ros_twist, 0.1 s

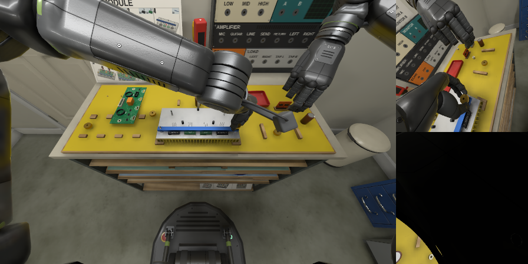R 443 -272 147, 0 0 -100, -86 50 0, 22, tips 15 28 124, 24 65 125, 7 66 126, -10 40 66, -21 39 60. L 416 -121 85, -1 -1 -100, -76 65 0, 17, tips 15 -30 124, 24 -62 125, 6 -63 125, -10 -43 56, -22 -42 51. Base. Head 0 45. Camera 180 -2 410, 54 0 -84, 0 -100 0

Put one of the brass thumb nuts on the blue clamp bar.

right_twist: {linear: {x: 0.000, y: 0.000, z: 0.000}, angular: {x: 0.00, y: 0.00, z: 0.00}}
right_gripper: {position: 0.022}
right_thumb: {thumb_x: 0.000, thumb_y: 0.000, thumb_z: 0.000}
right_index: {index_x: 0.000, index_y: 0.000, index_z: 0.000}
right_middle: {middle_x: 0.000, middle_y: 0.000, middle_z: 0.000}
right_ring: {ring_x: 0.000, ring_y: 0.000, ring_z: 0.000}
right_little: {little_x: 0.000, little_y: 0.000, little_z: 0.000}
left_twist: {linear: {x: 0.001, y: 0.000, z: -0.009}, angular: {x: 0.00, y: 0.00, z: 0.00}}
left_gripper: {position: 0.001}
left_thumb: {thumb_x: 0.000, thumb_y: 0.000, thumb_z: 0.000}
left_index: {index_x: 0.000, index_y: 0.000, index_z: 0.000}
left_middle: {middle_x: 0.000, middle_y: 0.000, middle_z: 0.000}
left_ring: {ring_x: 0.000, ring_y: 0.000, ring_z: 0.000}
left_little: {little_x: 0.000, little_y: 0.000, little_z: 0.000}
cmd_vel: {linear: {x: 0.000, y: 0.000}, angular: {z: 0.00}}
head: {pan: 0.00, tilt: 0.00}
